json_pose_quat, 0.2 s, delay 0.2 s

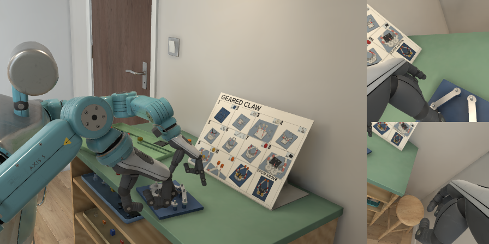R 490 -392 208, 0 0 -100, 99 15 0, 8, tips 18 30 107, 18 63 108, 6 43 74. L 619 -6 78, -11 -19 -98, -99 9 9, 71, tips 15 12 123, 15 -105 124, 6 -43 74. Base. Camera 462 -990 574, 14 94 -30, 99 -13 5
{"right": {"position": [0.490, -0.392, 0.208], "rotation": [0.002, 0.653, 0.758, 0.001], "gripper": 0.008, "thumb": [0.018, 0.030, 0.107], "index": [0.018, 0.063, 0.108], "middle": [0.006, 0.043, 0.074]}, "left": {"position": [0.619, -0.006, 0.078], "rotation": [0.105, 0.673, -0.732, 0.032], "gripper": 0.071, "thumb": [0.015, 0.012, 0.123], "index": [0.015, -0.105, 0.124], "middle": [0.006, -0.043, 0.074]}, "base": [0.000, 0.000, 0.000]}

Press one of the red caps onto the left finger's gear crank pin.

{"left": {"position": [0.621, 0.055, 0.091], "rotation": [0.090, 0.645, -0.758, 0.033], "gripper": 0.046, "thumb": [0.015, -0.007, 0.125], "index": [0.015, -0.090, 0.125]}}
